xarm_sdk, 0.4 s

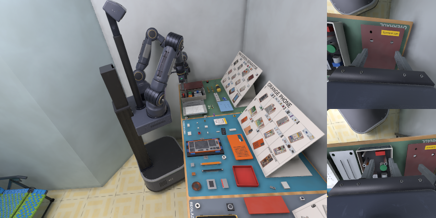R 361 18 102, 0 0 -100, 41 91 0, 38. L 464 150 81, 1 0 -100, 42 91 0, 72. Base. Camera -136 -1088 766, 21 79 -57, 91 -37 -19
right.set_servo_cartesian([360.9, 17.7, 102.3, 179.8, 0.1, 155.5])
right.set_gripper_position(291)
left.set_servo_cartesian([464.2, 149.7, 81.3, 179.9, 0.3, 155.3])
left.set_gripper_position(556)
base.move(0.0, 0.0, 0.0)

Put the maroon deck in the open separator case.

right.set_servo_cartesian([446.7, 40.8, 118.2, 180.0, -0.1, 155.6])
left.set_servo_cartesian([397.7, 184.6, 57.9, 179.9, -0.1, 155.3])
base.move(0.0, 0.1, 0.0)
